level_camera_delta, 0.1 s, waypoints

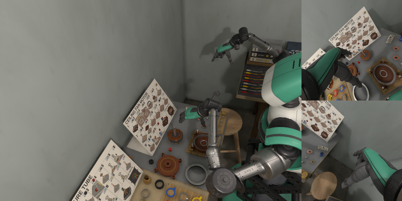R 340 895 1211, 0 100 0, -92 0 39, 72, tips 15 -12 123, 15 106 124, 6 44 75, -10 40 66, -21 39 60. L 101 941 771, 3 100 4, 84 0 -54, 96, tips 15 12 123, 21 -106 124, 4 -106 125, -13 -107 122, -28 -104 102. Base. Camera 1235, -9 70 71, 99 13 0

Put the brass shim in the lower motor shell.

R500500501500500500499t500500500i500500500m500500500r500500499l500500500 L475551391505524495500 B500500500
